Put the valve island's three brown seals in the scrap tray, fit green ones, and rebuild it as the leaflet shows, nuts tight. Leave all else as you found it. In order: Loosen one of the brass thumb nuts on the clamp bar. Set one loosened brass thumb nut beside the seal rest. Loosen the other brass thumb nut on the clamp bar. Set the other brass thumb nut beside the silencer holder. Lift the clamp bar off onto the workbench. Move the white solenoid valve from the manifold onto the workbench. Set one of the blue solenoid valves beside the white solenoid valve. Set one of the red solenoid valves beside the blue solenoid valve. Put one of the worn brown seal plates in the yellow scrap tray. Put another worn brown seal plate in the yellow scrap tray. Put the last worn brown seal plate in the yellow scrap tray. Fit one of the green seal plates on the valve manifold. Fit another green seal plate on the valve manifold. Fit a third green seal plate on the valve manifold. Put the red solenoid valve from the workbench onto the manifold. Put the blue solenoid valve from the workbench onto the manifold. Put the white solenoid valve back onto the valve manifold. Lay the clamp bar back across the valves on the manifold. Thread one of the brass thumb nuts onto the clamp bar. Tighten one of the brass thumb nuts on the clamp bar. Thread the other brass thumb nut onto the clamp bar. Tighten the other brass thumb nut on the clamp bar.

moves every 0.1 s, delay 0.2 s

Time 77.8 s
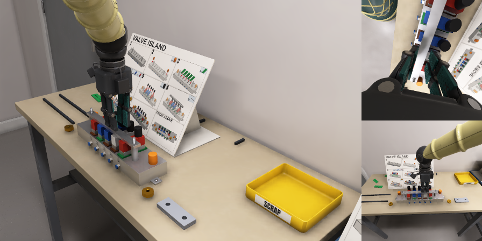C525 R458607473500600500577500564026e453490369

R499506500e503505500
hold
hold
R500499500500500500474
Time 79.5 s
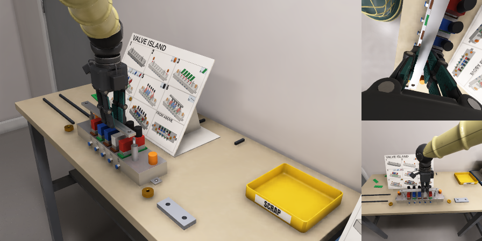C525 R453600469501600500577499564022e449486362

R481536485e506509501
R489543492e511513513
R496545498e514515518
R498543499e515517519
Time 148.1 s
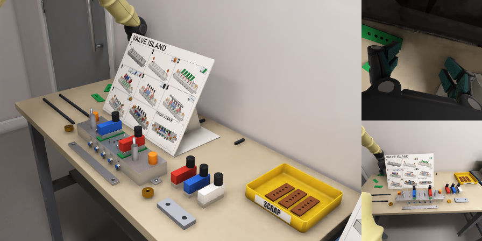C525 R457624607501600500558500419094e400488537

R484492518
R489495512
R494497506
hold
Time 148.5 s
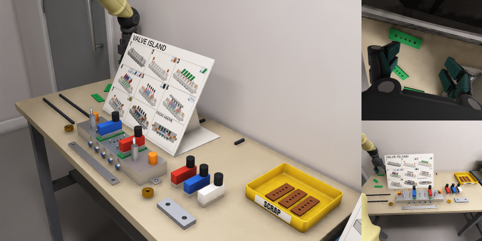C525 R451620615501600499558499419094e394488539

hold
R500500500
R499501502
R494505508500502500500
R489511515500504500500
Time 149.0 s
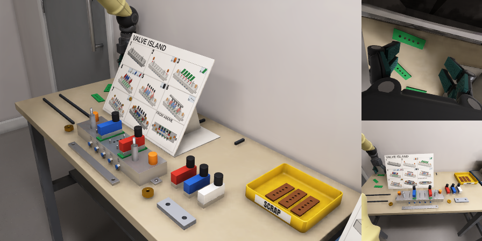C525 R450620615501600500558499419094e394488539

R486516519500504500500
R488519517500504500500
R493519510
R497516503
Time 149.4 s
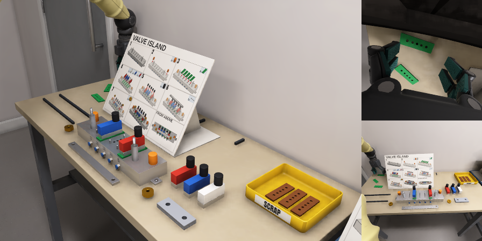C525 R445625622500600499554499416094e391495545

R498512501
R499508500
R499504500
hold
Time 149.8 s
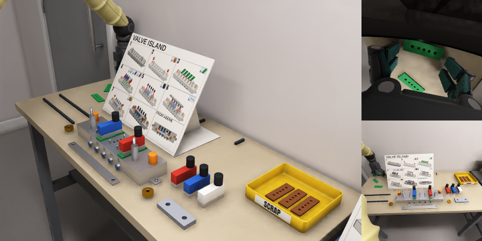C525 R444632624500600499553499415094e391499547

hold
hold
R500500500500500500460
R500500500500500500460
R500500500500500500460
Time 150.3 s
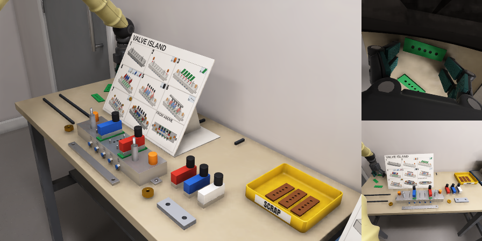C525 R444633624500600500553499415094e392499547

R500499500500500500490
R500499500500500500490
R500499500500500500490
hold
hold
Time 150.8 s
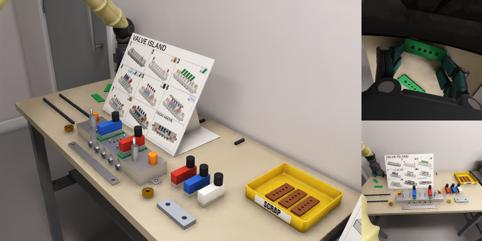C525 R444633624500600499553499415081e392499547

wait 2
R499495499
R497488498
R492476492
R485466484
R479463476
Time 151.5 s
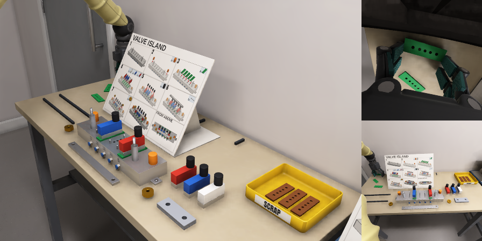C525 R443628622500600500553500415081e390495545

R475467470500497500500
R474474466499483500500e485462473
R475478465499468500500
R475480462499457500500
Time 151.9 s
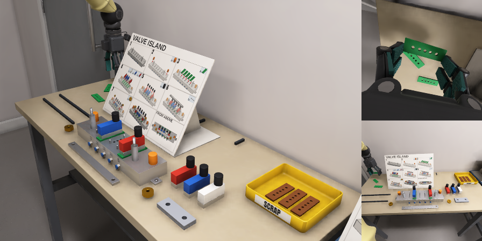C525 R433614610501600501561500421081e382477534

R475482459499452501500
R477484457499450501500
R479485457499450501500
R482487458499450501500
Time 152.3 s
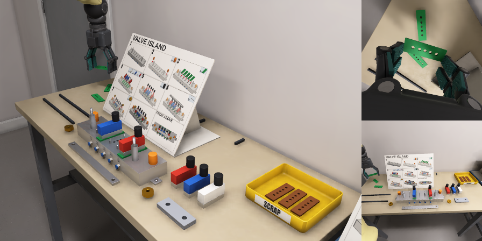C525 R422606593501600500597499478081e388462517

R485489459499450500500
R488490458500450500500
R490491457500451501500
R491492460499455501500
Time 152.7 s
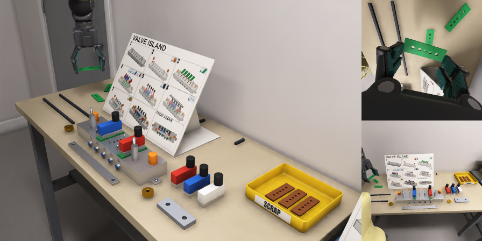C525 R416601575501600500586499551081e400452498

R492493465499460500500
R493495475499470500500
R496496482499480500500
R498498490499490500500
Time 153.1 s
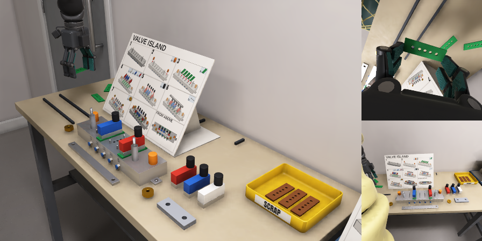C525 R412598560501600500543499590081e412449482

hold
R500500500500499500500
R500500501
hold
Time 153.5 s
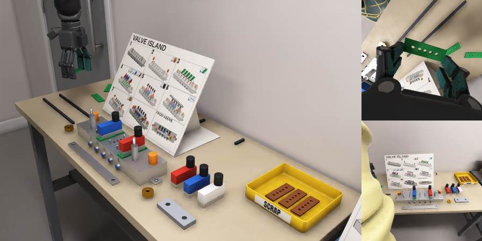C525 R412598557501600500534500594081e414449479

hold
B500500493
B499500480
B497500465
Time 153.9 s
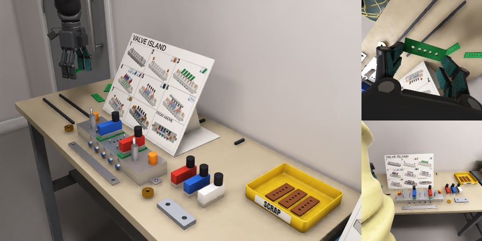C525 R413598557501600500535500594081e415449478

R501499498 B497500452
R501499498 B496500442
R500500499500501500500 B496500434
B495500429
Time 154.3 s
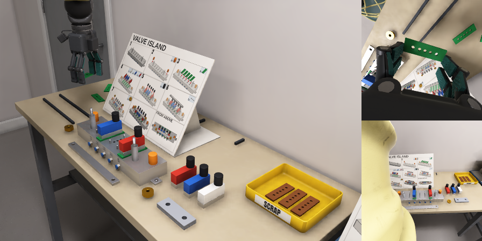C525 R429598540501600500547500588081e420449462

R500499499 B495500427
B495500429
B495500433
B496500440
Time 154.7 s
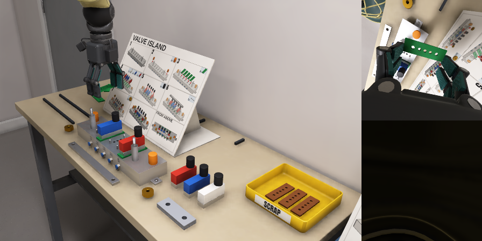C525 R448598508501600499566500575081e423449434

B497500451
R499500502 B498500464
B498500478
hold
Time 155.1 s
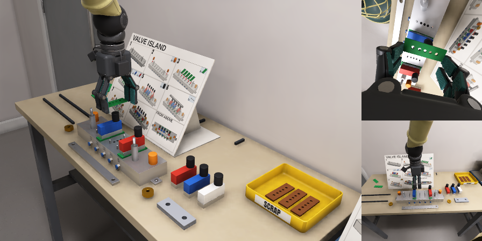C525 R458598485500600500576500565081e422449415

R499499502
hold
hold
hold
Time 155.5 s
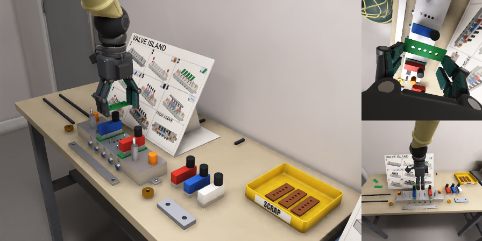C525 R459598483501600499577500563081e421449414

R500507497
R500514495
R501518495
R501517495
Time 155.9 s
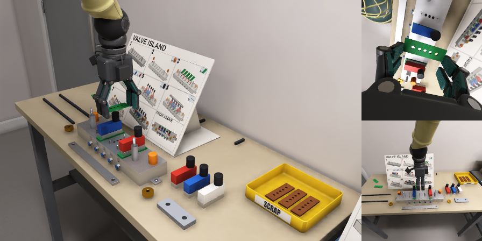C525 R459601482501600499577500564081e423450415

R500513495
R499509496
R500504498
R500501500
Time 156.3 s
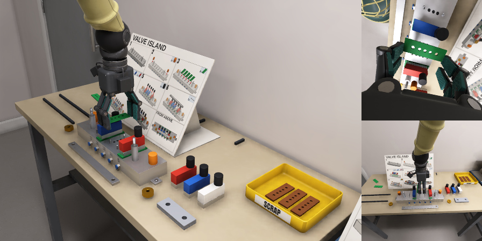C525 R459607480501600499577500564081e425452418

R500500500
hold
R499501499
R500507499
R501514499
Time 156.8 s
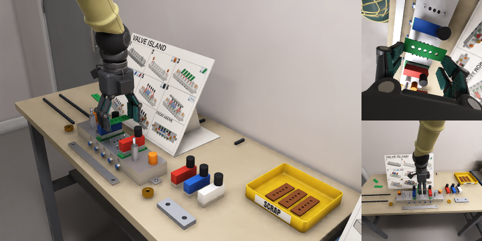C525 R459607480501600499577500564081e425452418

R501520500
R500523501
R499520500
R499515500
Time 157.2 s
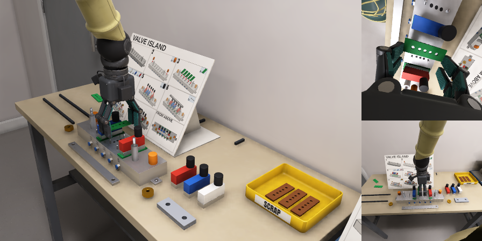C525 R459614479501600499577500564081e429456424

R499512500501500500500
R500510500
R500509500
R500508500
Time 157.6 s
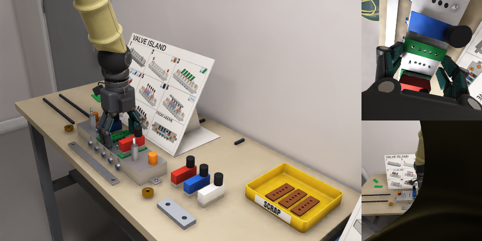C525 R459621479500600500577500564081e432458428

hold
hold
R500501500
hold
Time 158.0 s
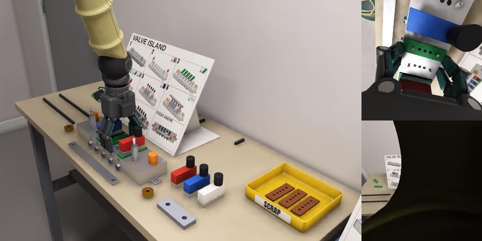C525 R459623479501600500577500564081e433459430

R500501500500500500514
R500501500500500500508
hold
hold
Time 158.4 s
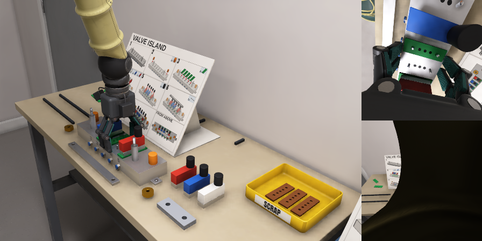C525 R459624479501600500577500564095e433460430

hold
hold
R500486500
R500471500
R499457500
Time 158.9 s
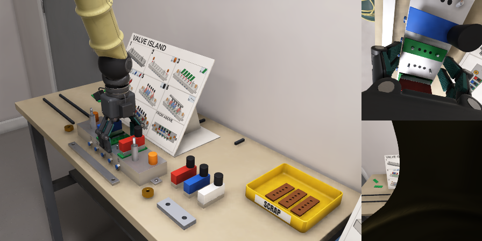C525 R459623479500600500577500564089e432458428

R498452503499499500505
R493461516499494500500
R486474531500488500500
R482489542500483500500
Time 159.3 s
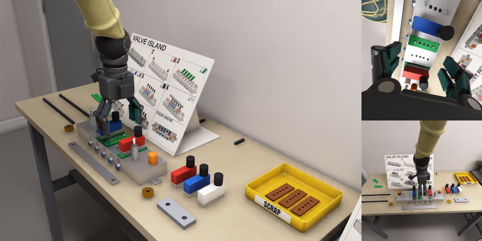C525 R459605480501600500576499565095e424451416

R480498547499481500500
R478503549500480501500
R478503549500480501500
R478502549501481500500
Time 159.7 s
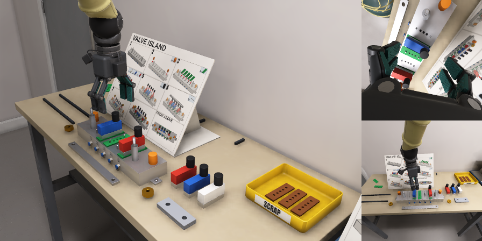C525 R451601499501600499557500582094e425453425

R477502550501481500500
R477502550501480501500
R478503550501480501500
R479505550501480500500
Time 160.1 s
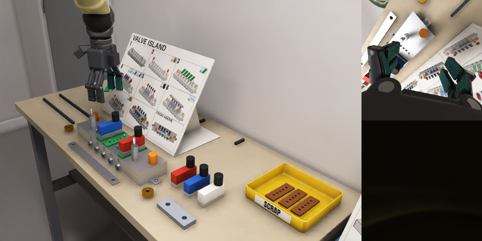C525 R442602520501600499531501595094e428459439

R478507550501480500500
R477509549501481500500
R479510548501481500500
R481511548501481500500
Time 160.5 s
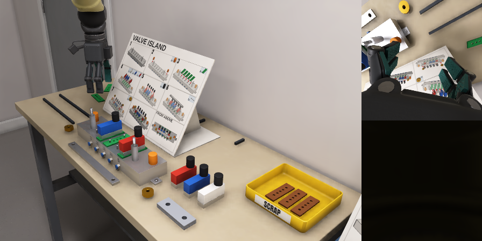C525 R432604542501600499501501600094e429467455

R482511549500480501500
R484511550501480501500
R486511551501482500500
R489511548501483500500
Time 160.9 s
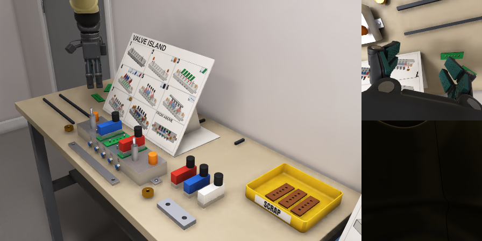C525 R424609563501600499472502596094e430479471

R491512543501484500500
R495517530501489500500
R497520516501494500500
R499515506
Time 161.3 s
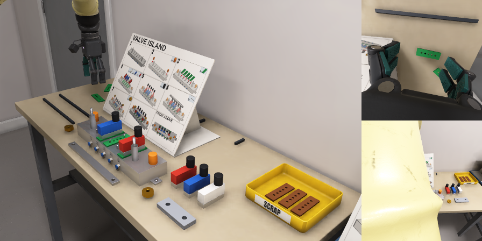C525 R420614583501600499449501586094e430492484

R499509502
hold
hold
hold
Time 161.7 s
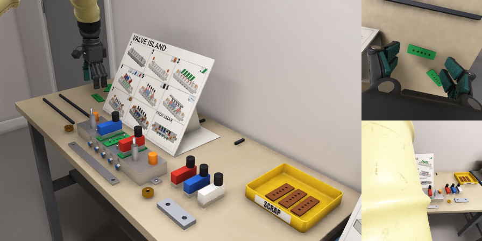C525 R419620586500600499446501584094e430495487

R501500499
R501500499
R502500499
R501500499
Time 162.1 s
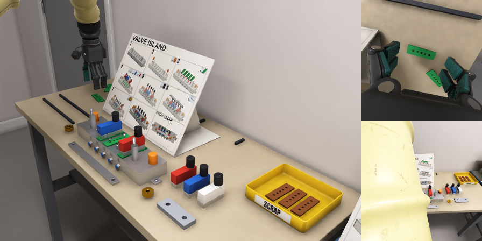C525 R419620586501600500446501584094e430495486

hold
hold
R500500500
R500501500
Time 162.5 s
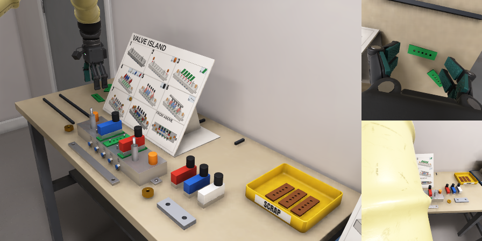C525 R420620585501600500446501584094e430495486

R501507501
R501515503
R501524503
R500529501
R500524500
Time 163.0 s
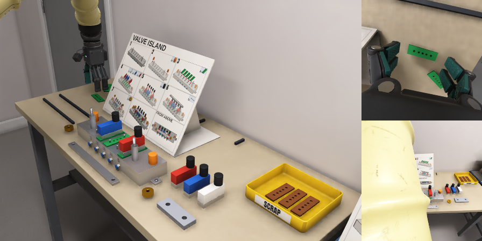C525 R420624586501600499446501584094e430499489

R500516500
R500508500
hold
hold
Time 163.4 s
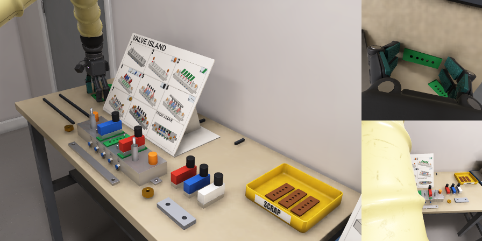C525 R420634586500600499446501584094e430503491

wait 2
R499500500
R498499500
R499499501
hold
R500500500
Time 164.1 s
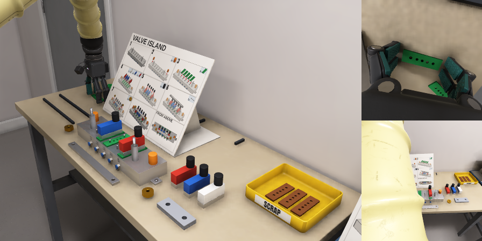C525 R420634586501600500446501584095e430503492

hold
R500500500500500500460
R500500500500500500460
R499500500500500500460
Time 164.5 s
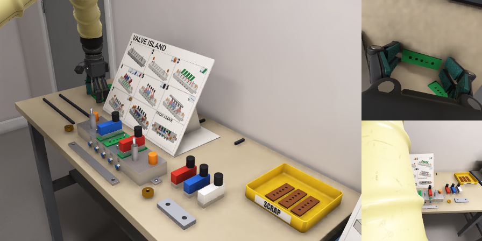C525 R420634587501600500446501584094e430503492

R500500499500500500460
R500500500500500500490
R500500500500500500490
R500500500500500500490
